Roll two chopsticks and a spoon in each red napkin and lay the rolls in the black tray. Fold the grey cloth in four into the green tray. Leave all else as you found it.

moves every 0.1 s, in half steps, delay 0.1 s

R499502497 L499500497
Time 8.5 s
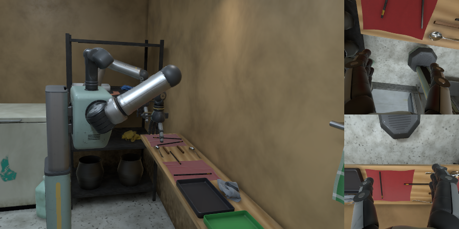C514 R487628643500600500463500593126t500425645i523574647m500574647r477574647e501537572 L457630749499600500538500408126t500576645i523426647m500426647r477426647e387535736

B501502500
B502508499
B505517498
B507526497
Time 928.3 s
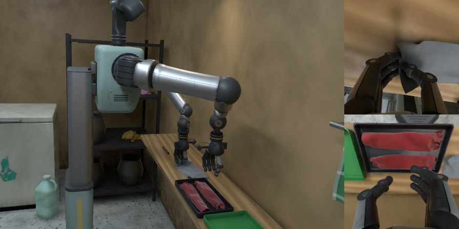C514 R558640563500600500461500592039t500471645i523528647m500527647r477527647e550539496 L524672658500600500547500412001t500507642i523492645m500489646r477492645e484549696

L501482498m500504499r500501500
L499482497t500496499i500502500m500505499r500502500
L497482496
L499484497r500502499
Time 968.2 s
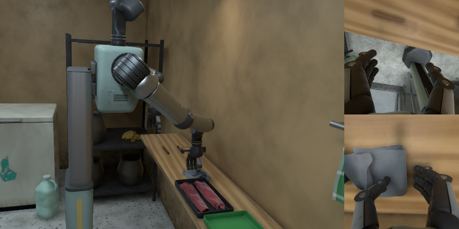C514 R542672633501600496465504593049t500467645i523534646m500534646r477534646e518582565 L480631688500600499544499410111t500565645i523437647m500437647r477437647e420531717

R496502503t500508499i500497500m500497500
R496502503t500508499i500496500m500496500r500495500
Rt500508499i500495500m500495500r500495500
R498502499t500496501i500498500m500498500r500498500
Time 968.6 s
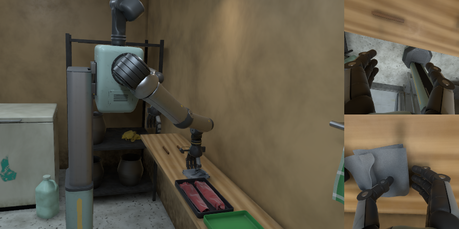C514 R542672634501600496465504593038t500474644i523530646m500530646r477530646e517582566 L480631688500600499544499410111t500565645i523437647m500437647r477437647e420531717

hold
hold
Ri500501501m500501501
hold
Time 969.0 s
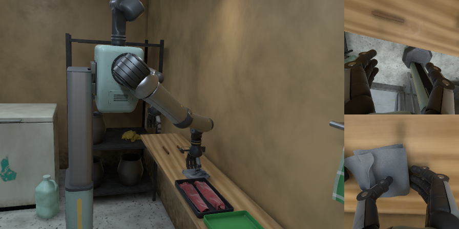C514 R542672634501600496465504593041t500470645i523528647m500528647r477528646e517582566 L480631688500600499544499410111t500565645i523437647m500437647r477437647e420531717

hold
R499504497
R499506497
R499508497
Rm500502500
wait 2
R500506496i500501500m500501500
R501506494t500504500i500498500m500498500r500499500
Rt500507499i500496500m500496500r500497500
R502506492t500506499
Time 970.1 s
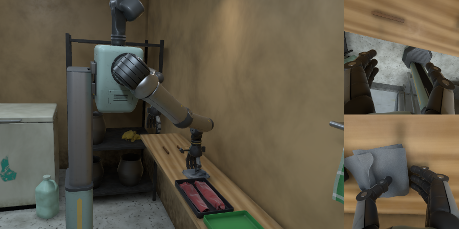C514 R542672634501600497464503593039t500471645i523528646m500528646r477528646e517582566 L480631688500600499544499410111t500565645i523437647m500437647r477437647e420531717

R501506489t500508498i500495499m500495499r500495499
R501506489t500505499i500496500
R501506489t500507498i500495499m500495499r500495499
R501504489i500495500r500496500
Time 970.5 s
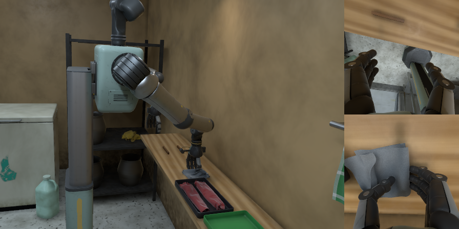C514 R542672633501600497465503593028t500477643i523524646m500523646r477524646e518582565 L480631688500600499544499410111t500565645i523437647m500437647r477437647e420531717

R501504489t500505499m500497500r500496500
R500504491t500504500i500496500m500497500r500497500
R500504491i500496500m500497500r500497500
R501504489t500503500i500496500m500497500r500497500
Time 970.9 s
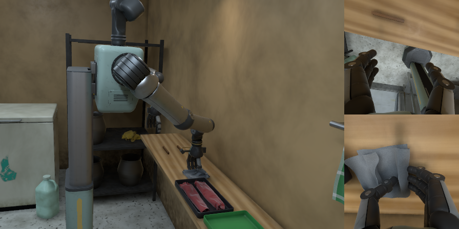C514 R543673632501600497465504593019t500483642i523520645m500520645r477520645e518583564 L480631688500600499544499410111t500565645i523437647m500437647r477437647e420531717

R502504490t500503500i500496500m500496500r500497500
R502504490t500504500r500497500
R500504491i500497500m500496500r500497500
R500504491t500504499i500497499m500496499r500496499
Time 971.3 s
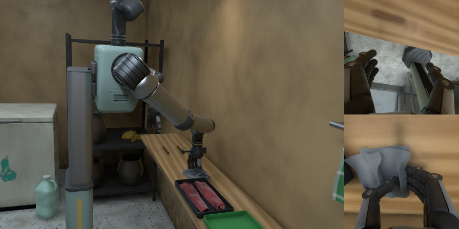C514 R543673630501600496465504593013t500486643i523516645m500517646r477517646e519584563 L480631688500600499544499410111t500565645i523437647m500437647r477437647e420531717

R500504491i500497499m500496499
Rt500503499m500496499r500496499
R499504493i500498500
hold
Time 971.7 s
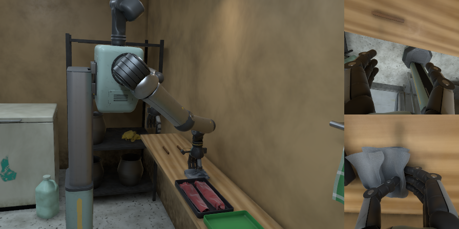C514 R543673629501600496465504593010t500488642i523514645m500515645r477515645e519584562 L480631688500600499544499410111t500565645i523437647m500437647r477437647e420531717

Rt500503500i500498500m500497500
R498504495
Ri500498500m500497500r500498500
Rt500503499i500498500m500496499r500497500
Ri500497500
Rt500504499m500496499
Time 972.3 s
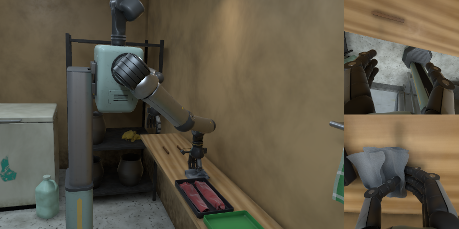C514 R544673629501600496465504593007t500489642i523512645m500514646r477513645e519584562 L480631688500600499544499410111t500565645i523437647m500437647r477437647e420531717

hold
Rm500496499r500497499
R500502496i500498499
R500496496
R500488496t500504499m500496499
R498482495i500498500r500498500
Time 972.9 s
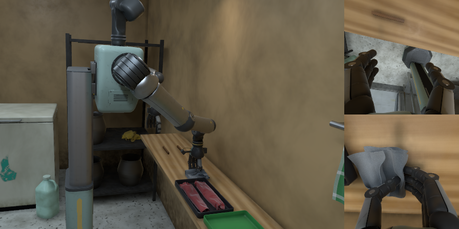C514 R544672629501600496465504593005t500489643i523511645m500512646r477511645e519584561 L480631688500600499544499410111t500565645i523437647m500437647r477437647e420531717

R499476493
R500470491t500504499i500498500m500496499r500498500
R501462494503498499500i500498499
R501462507507498499500t500504498i500498499m500495499r500498499e532470493
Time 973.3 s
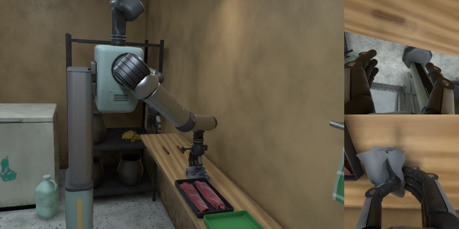C514 R544665628501600497464504593005t500490643i523510646m500512646r477510645e521584559 L480631688500600499544499410111t500565645i523437647m500437647r477437647e420531717

R496476498t500505498i500497499r500498499e558438494
R498484481498500504500e555438491
R500488478r500498500e537458493
R501478485501500503500e531464490
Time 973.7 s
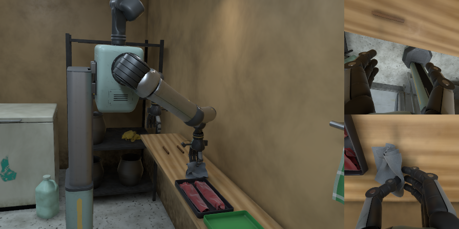C514 R544660627502600499464502593004t500491643i523509645m500512646r477510645e529575558 L480631688500600499544499410111t500565645i523437647m500437647r477437647e420531717

R501464485e535458483
R500456482e535452481
R502452477501496503500m500494498e537448478
R504452473501492503500e537444478
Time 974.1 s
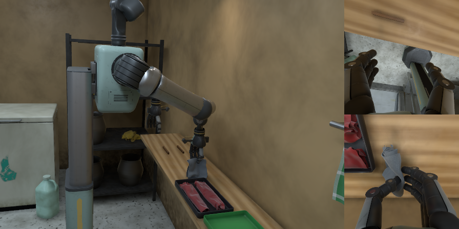C514 R544653624501600500464501593004t500491643i523509645m500512646r477509645e537567554 L480631688500600499544499410111t500565645i523437647m500437647r477437647e420531717

R502452472499490502500e533442478
R502454472500488500500e529442481
R503458475500488500500e525446481
R500470480499490502500e516460485
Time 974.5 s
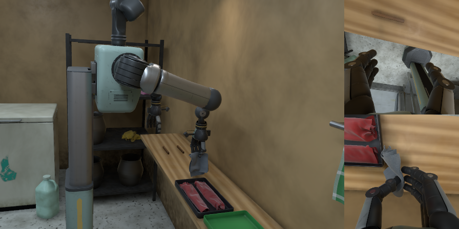C514 R546641618501600500456500590004t500491643i523509645m500512646r477509645e545552547 L480631688500600499544499410111t500565645i523437647m500437647r477437647e420531717

R499486488
hold
hold
hold
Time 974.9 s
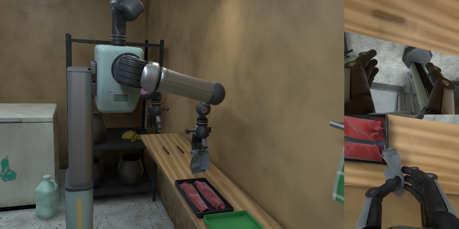C514 R546638616500600500453500588004t500491643i523508645m500512646r477509645e546549546 L480631688500600499544499410111t500565645i523437647m500437647r477437647e420531717

hold
hold
hold
hold
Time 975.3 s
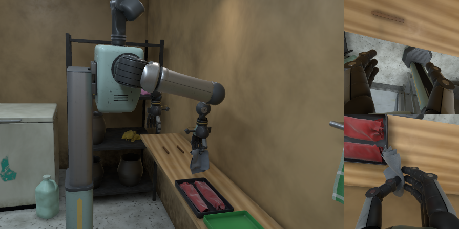C514 R546638616500600500453500588004t500491643i523508645m500512646r477509645e546549546 L480631688500600499544499410111t500565645i523437647m500437647r477437647e420531717

R505494480500492500500e510480485
R511488459500484500500e519460465
R516482443500480500500e521458450
R517482437500476500500e518468442
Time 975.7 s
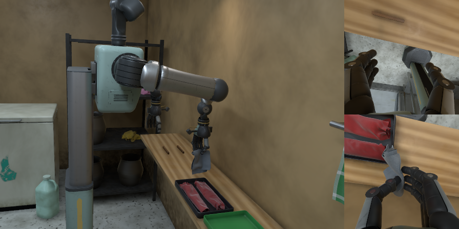C514 R548635609500600500445500583004t500491643i523508645m500512646r477509645e549543540 L480631688500600499544499410111t500565645i523437647m500437647r477437647e420531717

R518486433500474500500
R521490432500474500500
R521496432500476500500
R521500432500476500500
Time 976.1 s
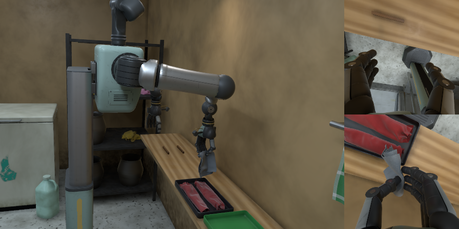C514 R552633597500600500431500572004t500491643i523508645m500512646r477509645e552540529 L480631688500600499544499410111t500565645i523437647m500437647r477437647e420531717

R520500430500474500500
R521500428499474502500
R522502426499474502500
R523502424500472500500
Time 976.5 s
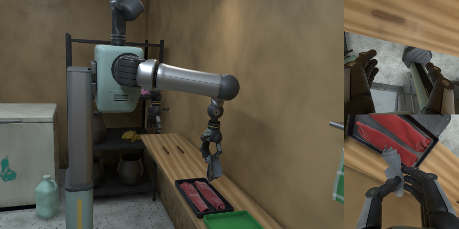C514 R558633579500600500417500555004t500491643i523508645m500512646r477509645e552538511 L480631688500600499544499410111t500565645i523437647m500437647r477437647e420531717

R523502423500472500500e491484434
R524500421500474500500e489482435
R523500423500474500500e486484436
R523502423500472500500
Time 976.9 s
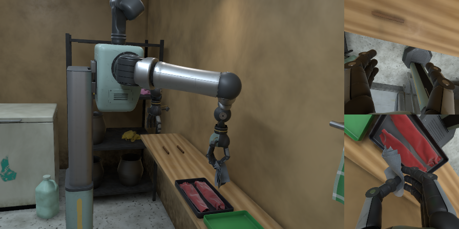C514 R563633564500600500408500539004t500491643i523508645m500512646r477509645e551535499 L480631687500600499544499410111t500565645i523437647m500437647r477437647e420530717

R525502423500472500500
R524502425500474500500
R524502425500474500500
R523500427501476498500
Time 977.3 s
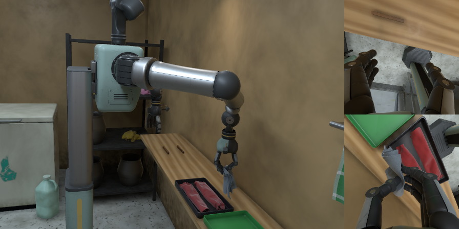C514 R569633548500600500402500519004t500491643i523508645m500512646r477509645e547533486 L480631687500600499544499410111t500565645i523437647m500437647r477437647e420530717

R523500429499478497500
R521502432498478499500
R521502437500478500500
R523502438500480500500
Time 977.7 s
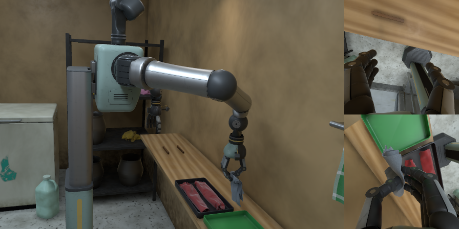C514 R575633531500600500400500499004t500491643i523508645m500512646r477509645e540532473 L480631687500600499544499410111t500565645i523437647m500437647r477437647e420530717

R523504442500482500500e485490475
R524510445500484500500
R524514445500484500500
R525520448500484500500
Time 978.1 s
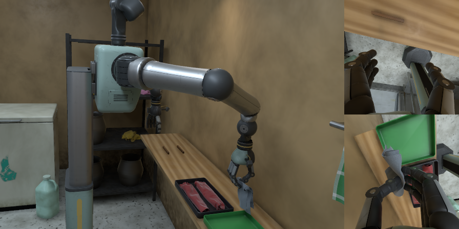C514 R581635518500600500401500486004t500491643i523508645m500512646r477509645e537531468 L480631687500600499544499410111t500565645i523437647m500437647r477437647e420531717

R527524448499486497500
R524522454499488497500
R521520461500490500500
R516516470500492500500
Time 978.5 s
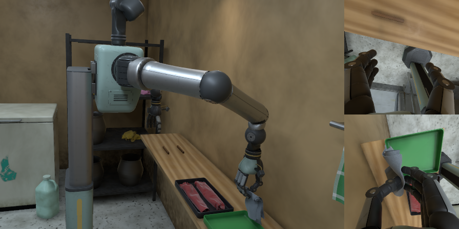C514 R586639509500600500403500478004t500491643i523508645m500512646r477509645e536533467 L480631687500600499544499410111t500565645i523437647m500437647r477437647e420531717

R510510483500494500500
R503504495
hold
hold
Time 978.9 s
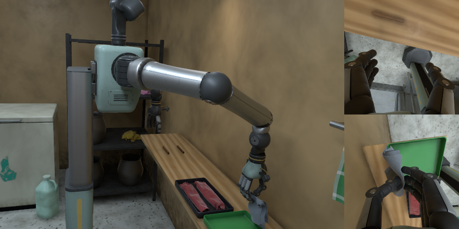C514 R588641506500600500403500474004t500491643i523508645m500512646r477509645e536533467 L480631687500600499544499410111t500565645i523437647m500437647r477437647e420531717

hold
R498500499
hold
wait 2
R485506495
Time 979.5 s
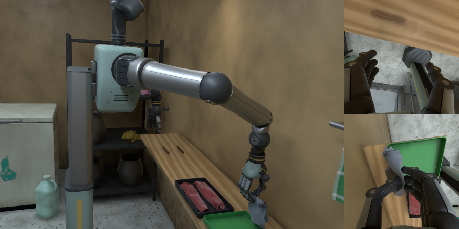C514 R588640506500600500403500474004t500491643i523508645m500512646r477509645e536533467 L480631687500600499544499410111t500565645i523437647m500437647r477437647e420531717

R473510492
R469514490
R469516490
R475520492501500498500
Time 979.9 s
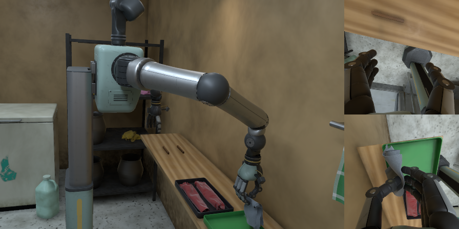C514 R583643504500600500403500474004t500491643i523508645m500512646r477509645e534534464 L480631687500600499544499410111t500565645i523437647m500437647r477437647e420531717

R483522494503500495500
R486524496503500493500
R488524497502500490500
R486526496503500488500
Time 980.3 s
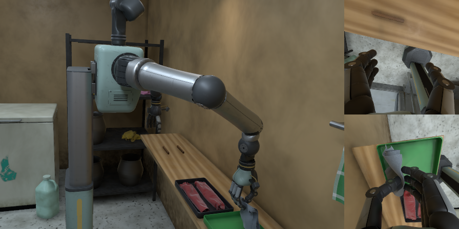C514 R579648503505600502404505474004t500491643i523508645m500512646r477509645e530536459 L480631687500600499544499410111t500565645i523437647m500437647r477437647e420531717

R486528496503500488500
R485528495503500488500
R483528494505500489500
R481528493505500489500e484502486
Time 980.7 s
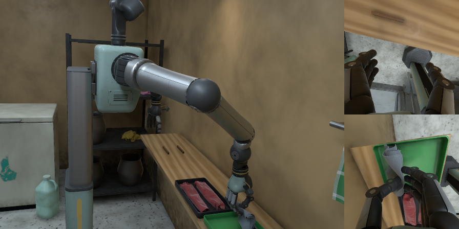C514 R576654502513599504404514475004t500491643i523508645m500512646r477509645e525538455 L480631687500600499544499410111t500565645i523437647m500437647r477437647e420531717

R481530493503500488500e484502486
R482528496503500488500e483506485
R478528494504500491500e481508484
R481524493504500491500e482510487
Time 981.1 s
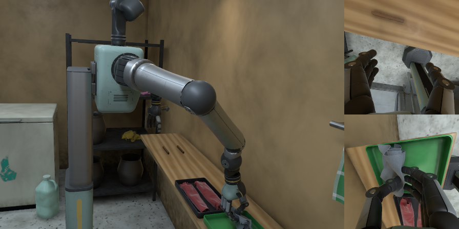C514 R573660501521598507406522475004t500491643i523508645m500512646r477509645e522540453 L480631687500600499544499410111t500565645i523437647m500437647r477437647e420531717

R481524493502500490500
R482522496502498490500
R483520494504498491500
R483520494504500491500
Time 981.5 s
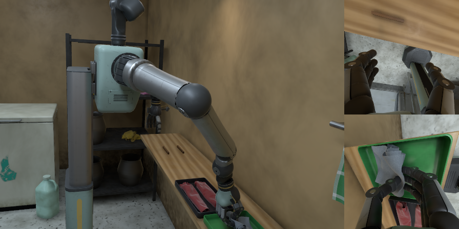C514 R569665500528596509408529475004t500491643i523508645m500512646r477509645e518541450 L480631687500600499544499410111t500565645i523437647m500437647r477437647e420531717

R483518494502500492500
R485516495501498494500
R486512496503498495500
R493506497502500496500
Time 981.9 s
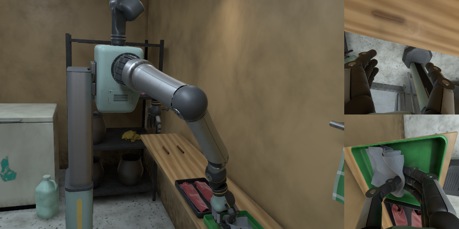C514 R567668499532594511409533474004t500491643i523508645m500512646r477509645e517543449 L480631687500600499544499410111t500565645i523437647m500437647r477437647e420531717

hold
hold
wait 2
R497504501
hold
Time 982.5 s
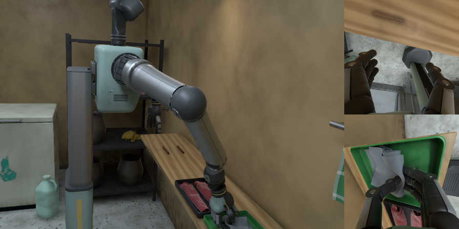C514 R566668499533594511410534475004t500491643i523508645m500512646r477509645e516543448 L480631687500600499544499410111t500565645i523437647m500437647r477437647e420531717

R499502502
hold
hold
hold
R496502498499500502500
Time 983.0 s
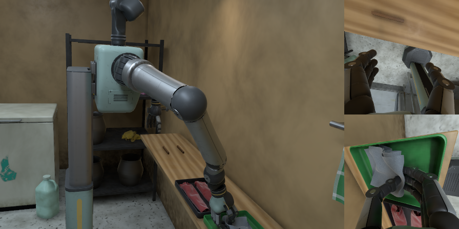C514 R566669499533594511410534475004t500491643i523508645m500512646r477509645e516543449 L480631687500600499544499410111t500565645i523437647m500437647r477437647e420531717

R495502497497500505500
R495502497497500507500t500503499i500500501m500496499
R496502498498500510500t500497501i500503501m500499500r500503501
R496502500498500510500t500494502i500505501m500502500r500505501
